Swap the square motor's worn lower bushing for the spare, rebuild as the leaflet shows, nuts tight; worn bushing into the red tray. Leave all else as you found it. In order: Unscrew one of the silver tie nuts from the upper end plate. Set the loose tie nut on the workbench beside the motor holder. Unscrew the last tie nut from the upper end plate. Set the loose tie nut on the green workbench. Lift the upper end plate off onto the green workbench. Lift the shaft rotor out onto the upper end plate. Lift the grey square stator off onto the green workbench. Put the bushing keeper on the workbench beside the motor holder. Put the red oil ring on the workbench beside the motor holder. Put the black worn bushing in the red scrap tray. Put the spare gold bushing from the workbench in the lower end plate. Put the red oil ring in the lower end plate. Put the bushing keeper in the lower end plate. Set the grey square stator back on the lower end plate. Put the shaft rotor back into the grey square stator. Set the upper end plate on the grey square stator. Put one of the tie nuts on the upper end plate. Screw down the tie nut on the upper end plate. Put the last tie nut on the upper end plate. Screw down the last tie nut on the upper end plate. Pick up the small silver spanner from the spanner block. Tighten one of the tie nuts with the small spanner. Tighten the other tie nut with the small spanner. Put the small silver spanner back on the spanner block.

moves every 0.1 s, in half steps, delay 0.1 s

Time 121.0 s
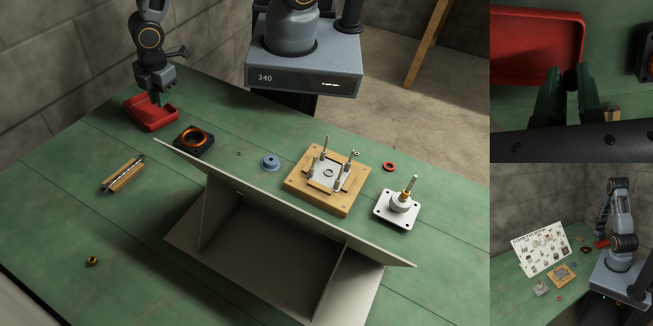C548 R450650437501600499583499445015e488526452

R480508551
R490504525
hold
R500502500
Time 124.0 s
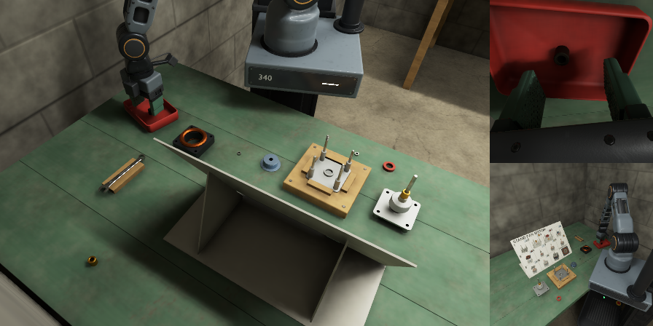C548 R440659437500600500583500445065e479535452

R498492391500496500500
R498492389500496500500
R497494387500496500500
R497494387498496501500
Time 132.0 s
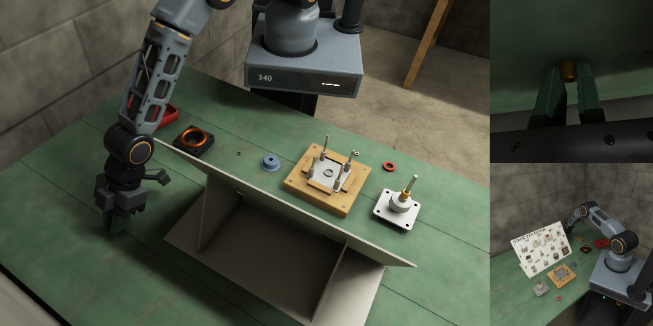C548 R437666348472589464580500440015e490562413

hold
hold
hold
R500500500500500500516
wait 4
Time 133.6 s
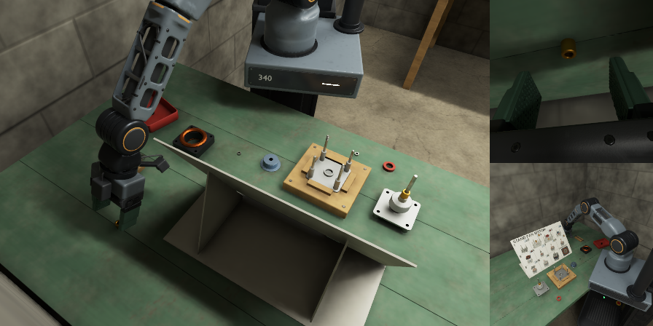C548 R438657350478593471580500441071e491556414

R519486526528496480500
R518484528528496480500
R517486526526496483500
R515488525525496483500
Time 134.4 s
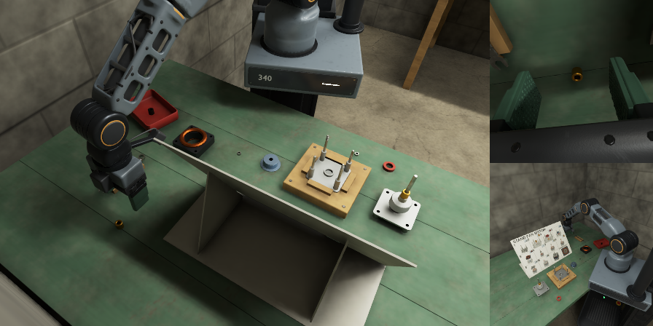C548 R444652359500600500583500445071e490557414

R499502496500500500460
R489512482
R479522466
R475532461
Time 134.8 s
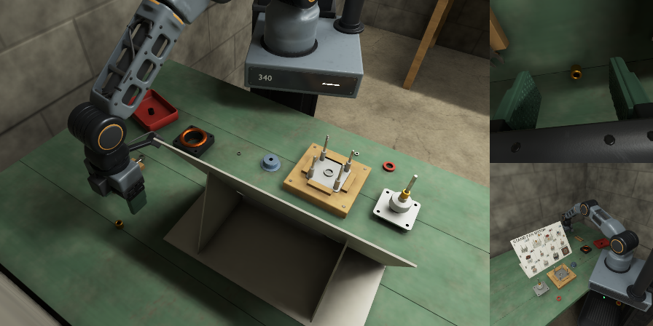C548 R443654356500600500583500445068e490560413

R476538465
R486542477
R496542491
R499536498
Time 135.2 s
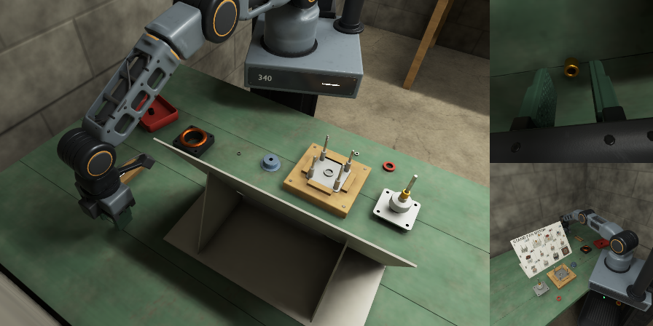C548 R439662350500600500583500445032e488577410

R498526499
R500514500
hold
hold
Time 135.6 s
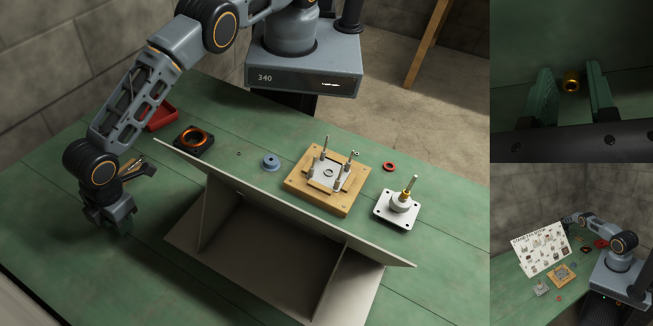C548 R439667350500600500583500445031e488583410

R500500500500500500470
hold
hold
hold
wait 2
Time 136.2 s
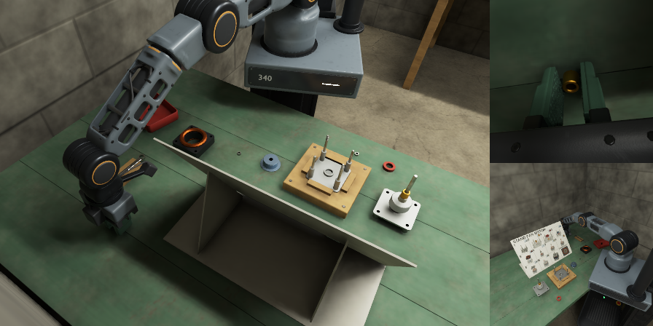C548 R439667350500600500583500445016e488582410

hold
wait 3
R500470500
R501444504
R515440525
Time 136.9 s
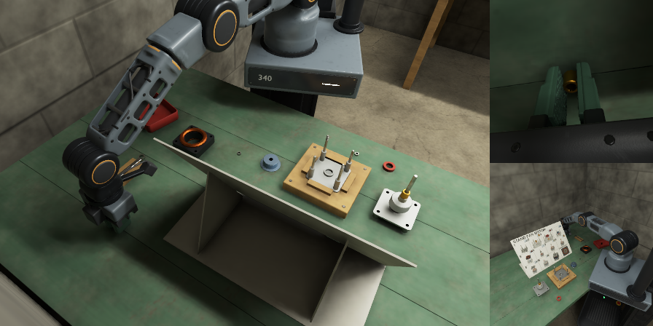C548 R439665350500600500583500445015e488580410

R530454550
R544458571
R552462588
R559464598
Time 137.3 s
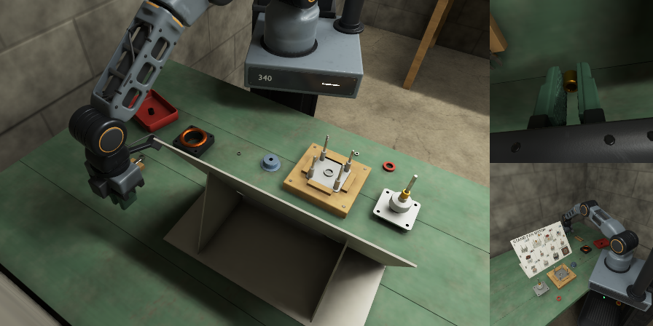C548 R444654360500600499583500445015e490557414

R562464602
R562464602
R564462603
R573464597
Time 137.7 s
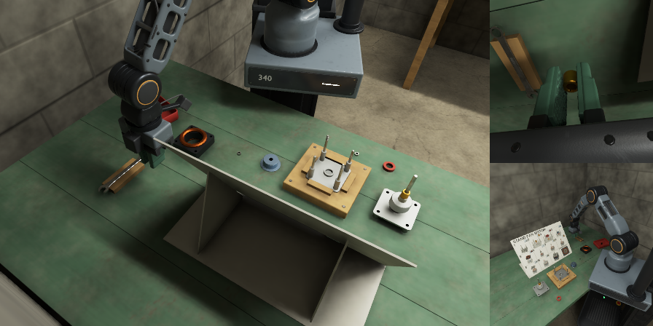C548 R458646382499600499583500445015e497534426

R586466583502502499500
R601472560
R613478536
R621482512
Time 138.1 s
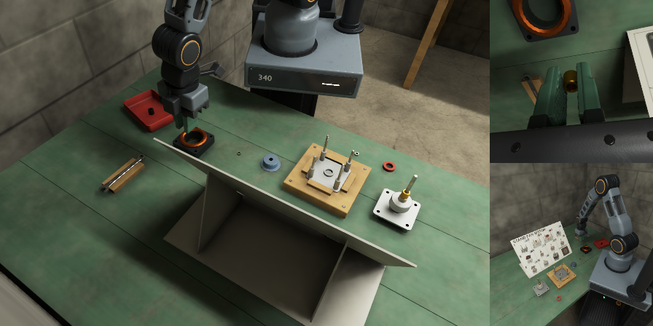C548 R476638400499600500583500444015e509520438

R624488490
R626492477
R627492471
R627492471499500496500
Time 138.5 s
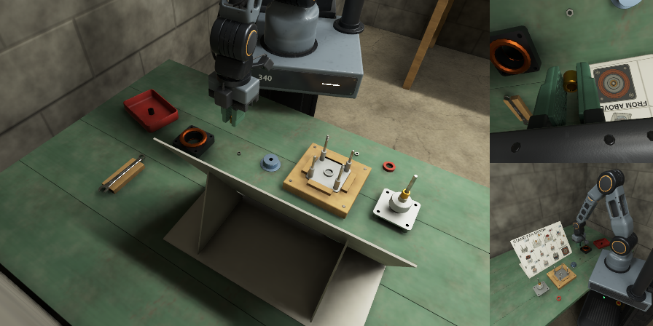C548 R503635400499600500583501444015e523514441

R627492471
R627494471
R625496471
R621502472
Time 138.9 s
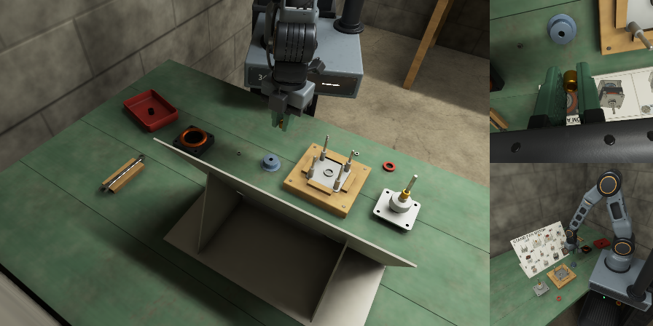C548 R530633394499600500583501444015e535513440

R611512473
R593518477
R568520482
R541514489
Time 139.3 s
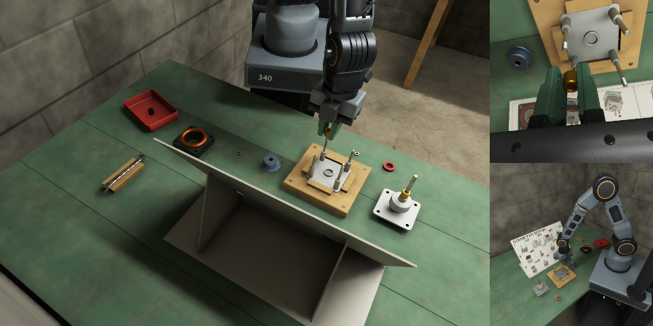C548 R554635389499600500583501444015e545515435

R517506493
hold
hold
hold
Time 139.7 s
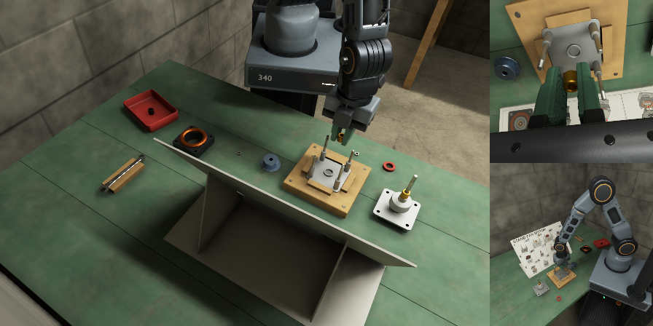C548 R559637388500600500583500444015e547517433

R489510482
R477522469
R481544474
R493560487
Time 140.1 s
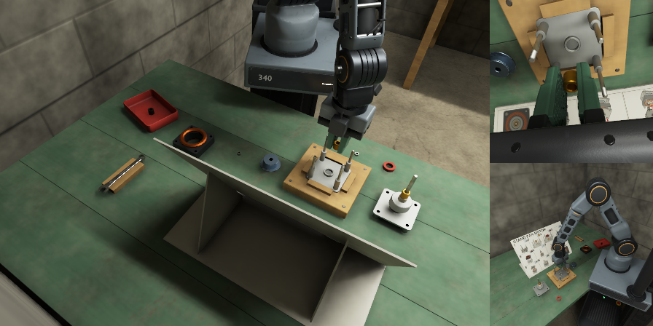C548 R556641383500600500583500444015e547519430

R499564496
R500560500
R500548500
R500532500
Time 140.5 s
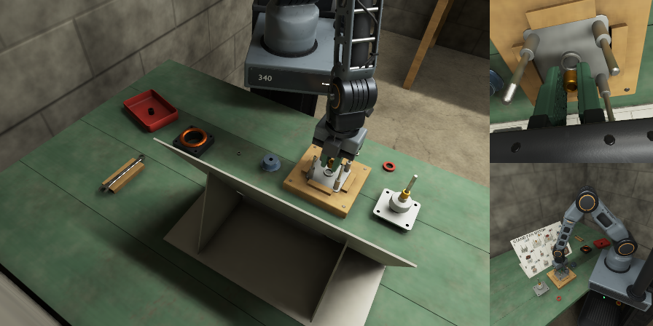C548 R555654383500600500583500444015e548527419

R501516502
hold
hold
hold
hold
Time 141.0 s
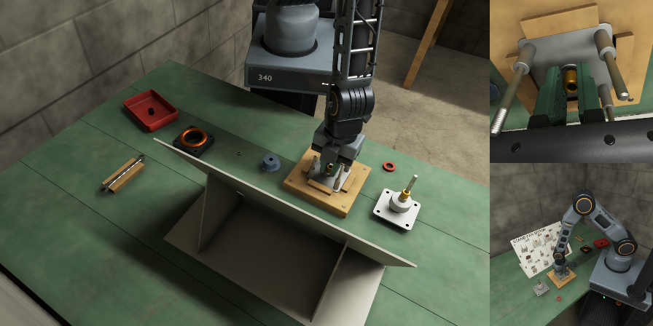C548 R556658383500600500583500444015e549530416

R500504500
R499508498
R499508498
R500508500
R500508500
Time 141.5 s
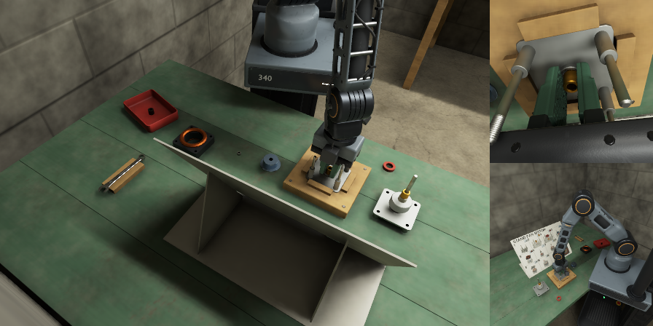C548 R556659382500600500583500444015e549531415

R500508500
hold
R500500500
hold
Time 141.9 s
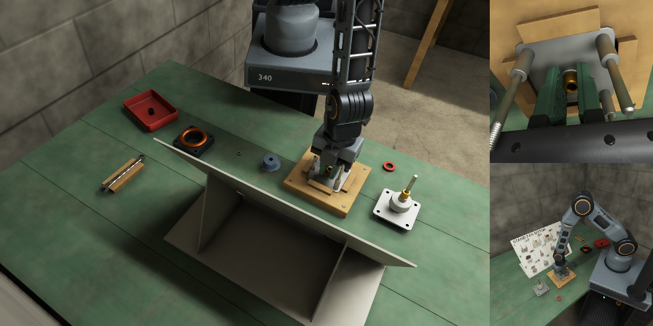C548 R556660383500600500583500444015e549532415

hold
hold
hold
hold
R500500500500500500516
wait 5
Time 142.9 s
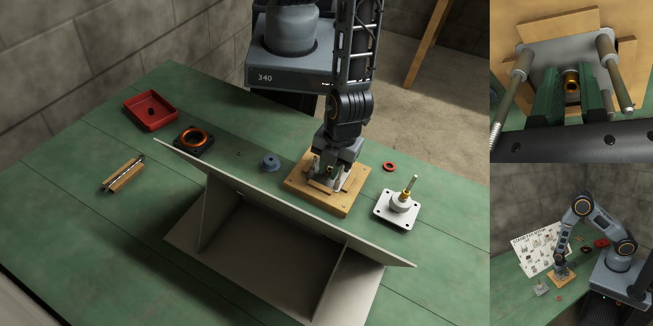C548 R556660383500600500583500444023e549532415

R500498500
R500476500
R498452501
R498438501
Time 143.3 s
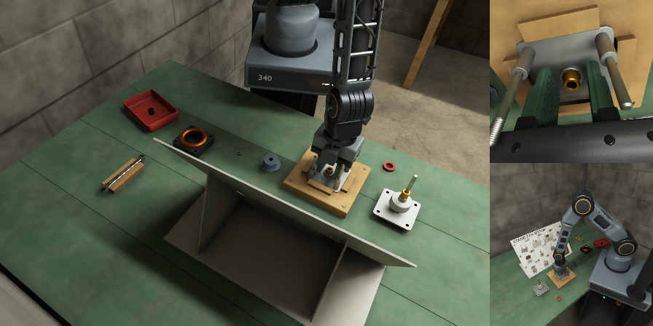C548 R556658382500600500583500444031e549530416

R500436500500500500520
R500432500
R500430500
R504422501
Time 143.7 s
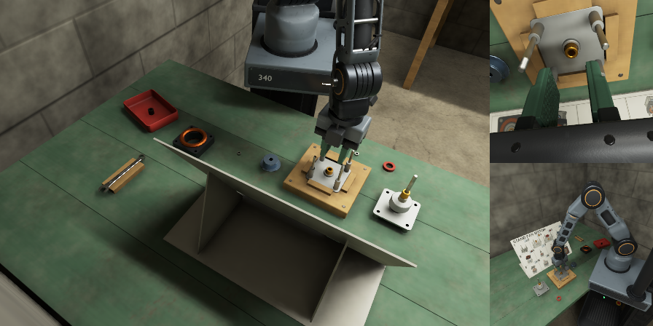C548 R556643383500600500583500444031e547521426

R511418503
R537456513
R565510520
R585550525
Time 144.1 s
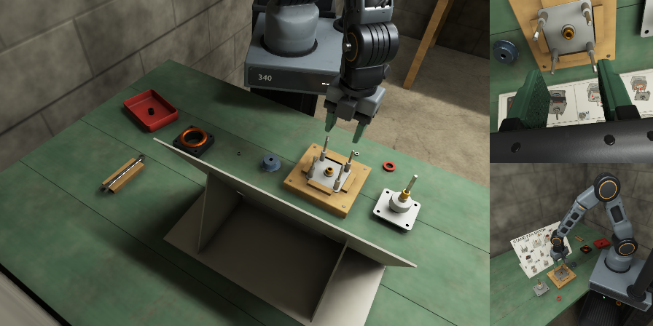C548 R559629384500600500583500444051e546515437

R592566527
R593570529
R593572529
R588570528499498498500
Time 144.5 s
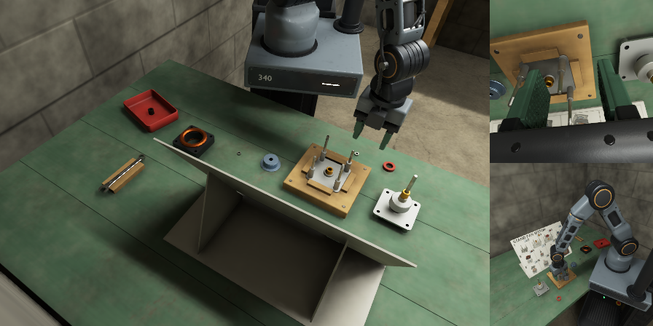C548 R578641390499600500583501444051e558521431

R579564527
R563550521
R545534513
R522518507
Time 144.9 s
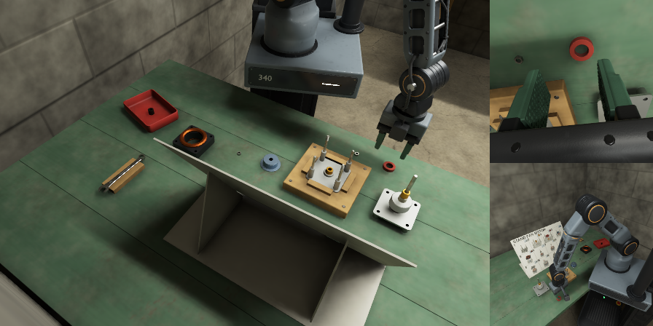C548 R595655395499600500583501445051e572530427

R507506502
hold
hold
R491524488502500499494
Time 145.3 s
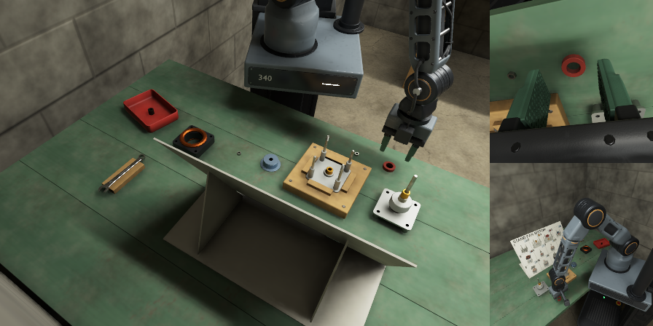C548 R598657396500600500583500445051e574532427

R484546479
R490550484
R497538495
R499524498
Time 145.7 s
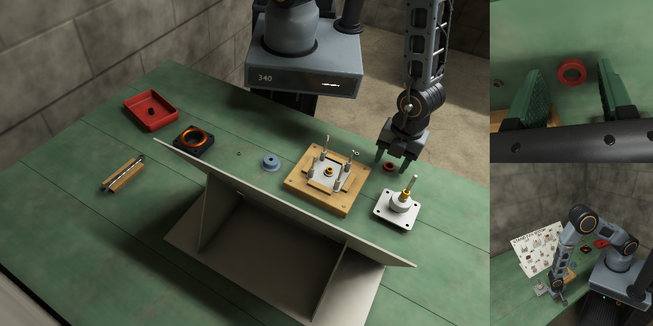C548 R596666393500600501583501444046e575538422

R499514498
hold
hold
hold
R501500502500500500480
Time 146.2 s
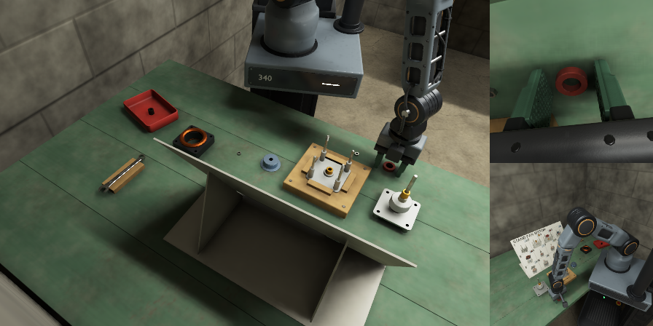C548 R596668393500600500583500445045e576541420

hold
R500500500
hold
hold
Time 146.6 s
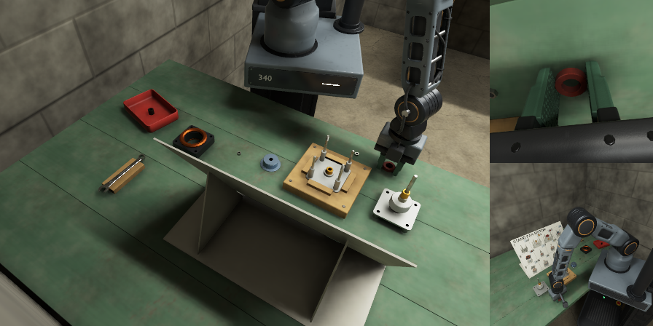C548 R596668393500600500583500445030e577541420

R500500500500500500492
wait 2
R500472500
R498440501
R491414498
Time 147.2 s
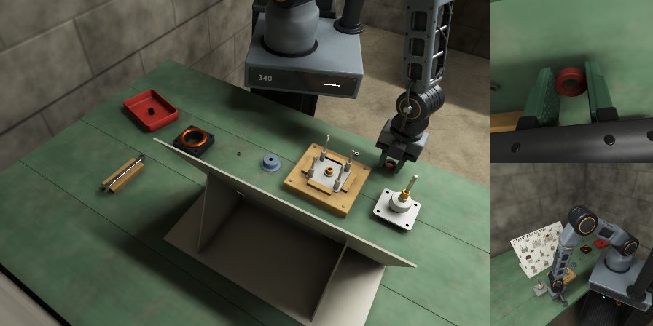C548 R596664393500600500583500445029e576539421

R482402494
R453412487
R420432480
R402450474
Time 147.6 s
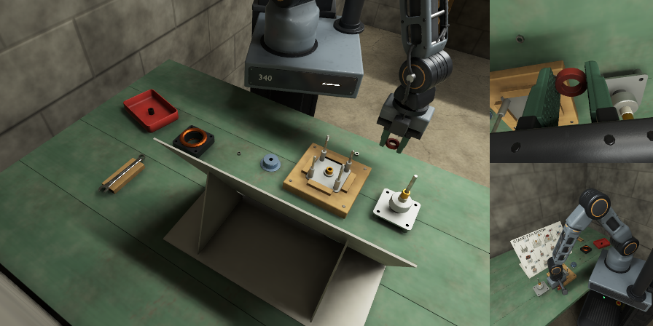C548 R589645391500600500583500445029e566525429

R395460472
R391464473499502502500
R396470474
R413496477
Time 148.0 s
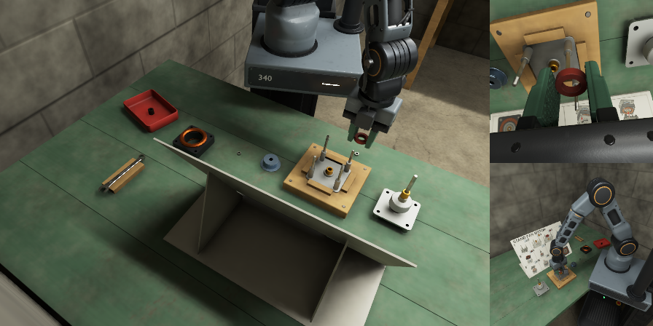C548 R566636385501600500583500444029e552518432

R438526483
R466552490
R491566496
R500568500
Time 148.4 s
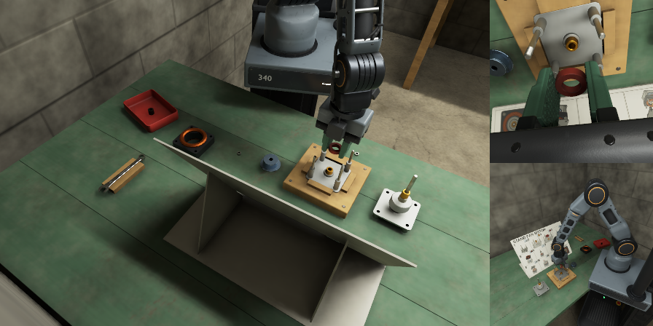C548 R555643383500600500583500444029e546520428

R500562500
R500548500
R500532500
R500516500
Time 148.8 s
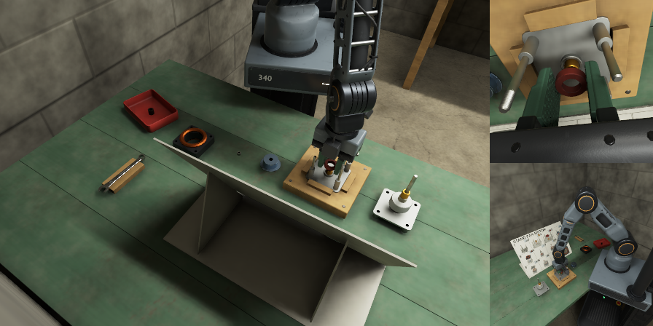C548 R555655382500600500583500444029e548528418

hold
hold
hold
R500504500
R500508500
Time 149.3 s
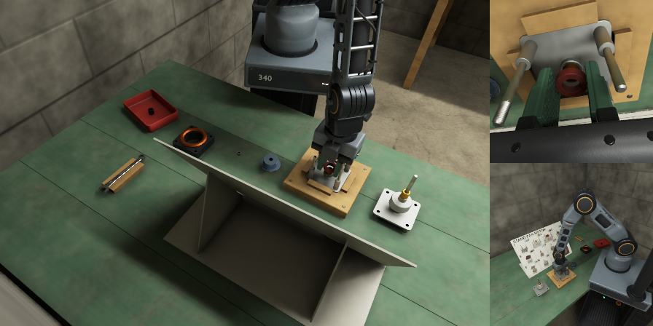C548 R555656382500600500583500444029e549529417

R500508500
R500508500
R500508500
R500508500
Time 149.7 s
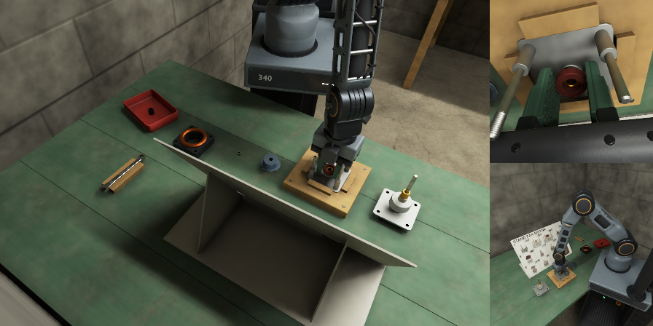C548 R555658382500600500583500444029e549531416

R500508500
R500508500
R500506500
R500500500
hold
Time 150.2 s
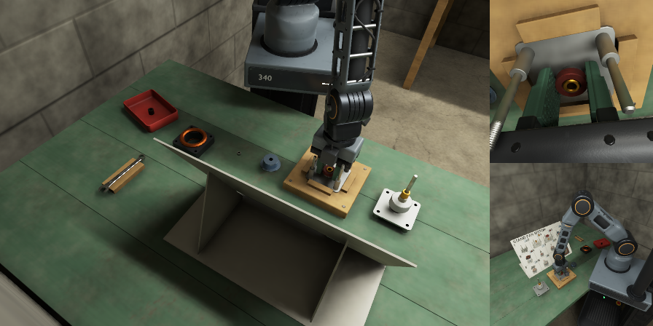C548 R555660382500600500583500444029e549532415

hold
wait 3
R500500500500500500515
hold
hold
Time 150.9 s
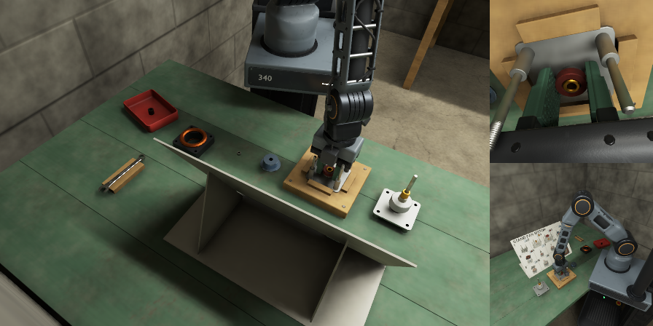C548 R556660382500600500583500444029e549532415

hold
hold
hold
R498490501
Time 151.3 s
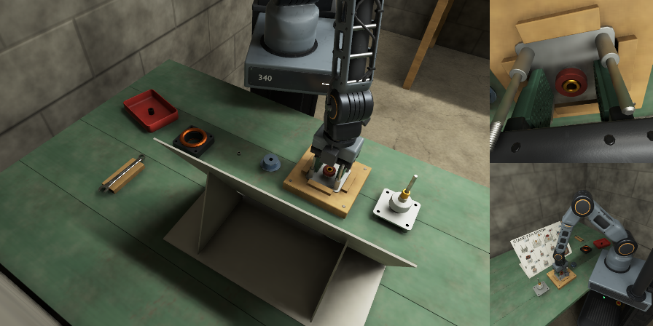C548 R556660382500600500583500444044e549532415

R498466501
R500446500
R501438502
R500434500502500499516
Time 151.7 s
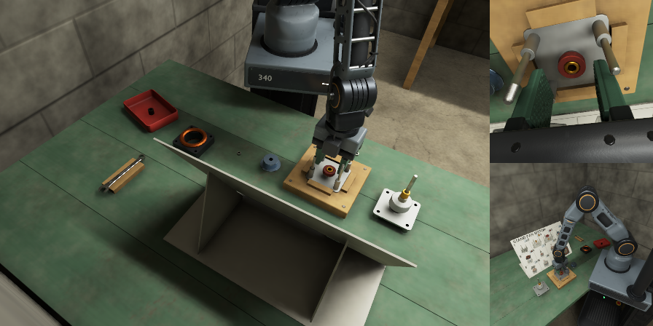C548 R555651383500600500583500444044e548527419

R500432500
R495436503500500500500
R480442511
R459462523
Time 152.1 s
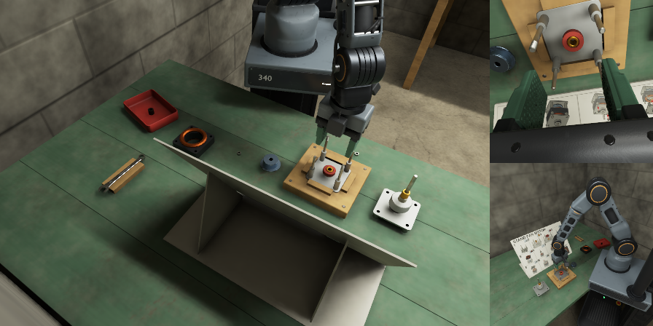C548 R554637383500600500583500444060e546519430

R432502539
R412534550
R405546554
R410552553
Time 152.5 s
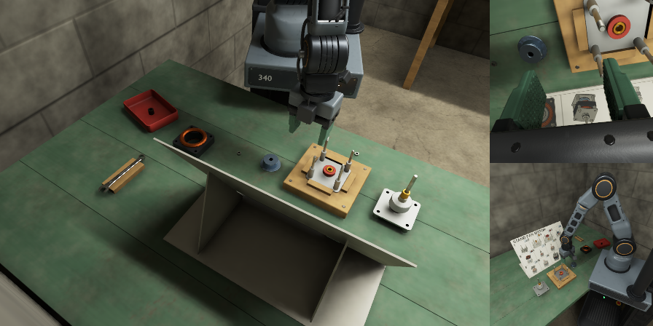C548 R539638392501600500583500444060e539515435

R430560541501498502500
R455564526
R478554512
R491540506
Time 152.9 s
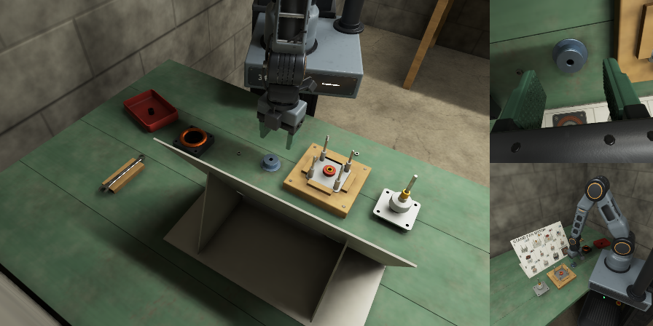C548 R526651400500600500583500445060e531520428

R498520501
hold
hold
R491518488500500500492
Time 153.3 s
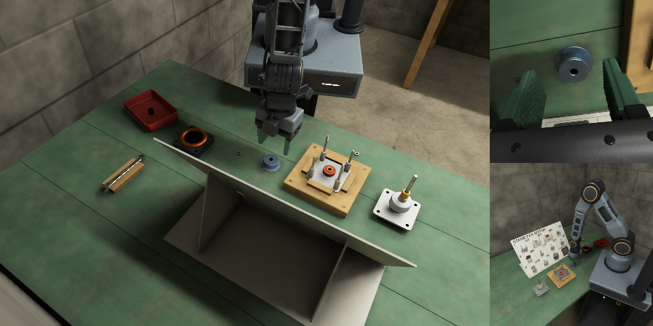C548 R525655400500600500583500445060e529523423

R483536475
R486544479
R493544489
R497536497
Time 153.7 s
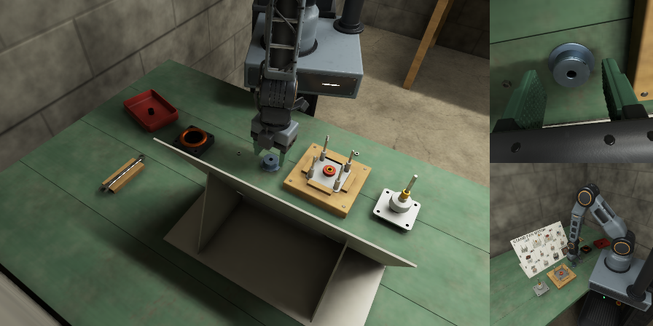C548 R523662396500600501583500445054e527529417

R498526499
hold
hold
R500500500
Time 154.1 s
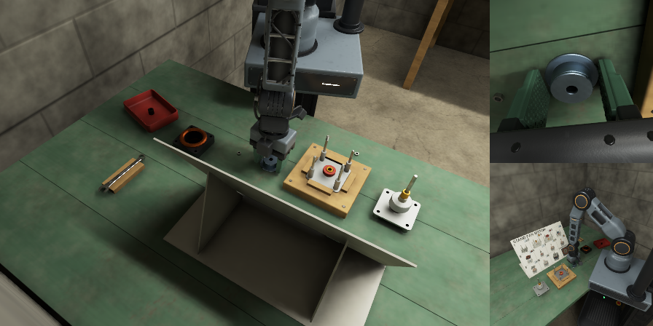C548 R522667396500600500583500445052e526534412

R500500500500500500478
hold
hold
hold
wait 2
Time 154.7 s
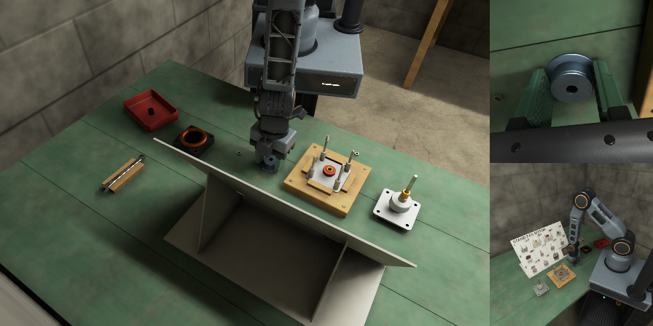C548 R522667396500600500583500445038e526534412

hold
hold
hold
R500500500500500500490
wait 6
R500474500
R502446499
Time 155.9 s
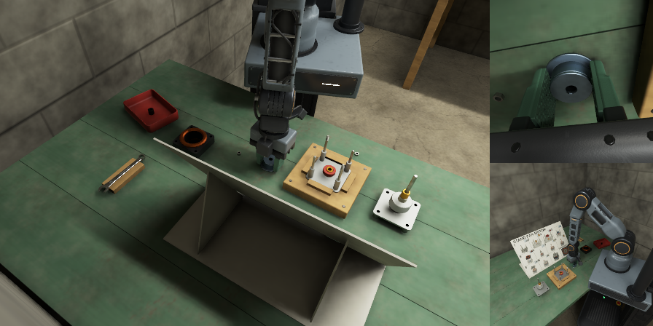C548 R522666396500600500583500445037e526534412

R504420499
R511408495
R538410486
R564426475
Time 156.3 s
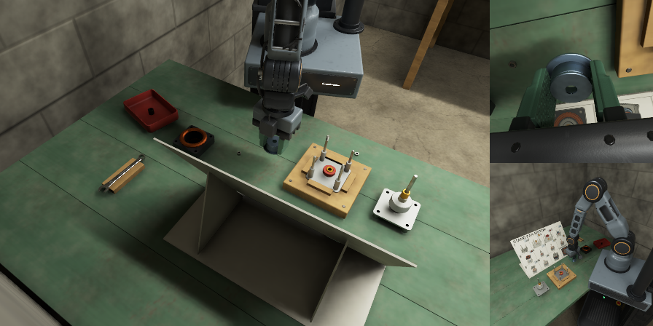C548 R524648395500600500583500445037e529522425

R582442466
R591454462
R595458461499502498500
R591466462
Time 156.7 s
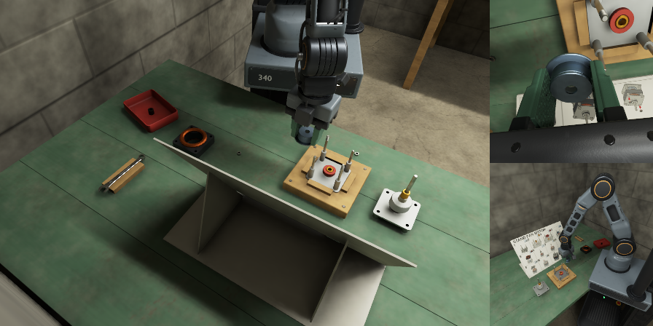C548 R542636388499600500583501444037e539516434

R569500471
R541538483
R520558491
R508564498
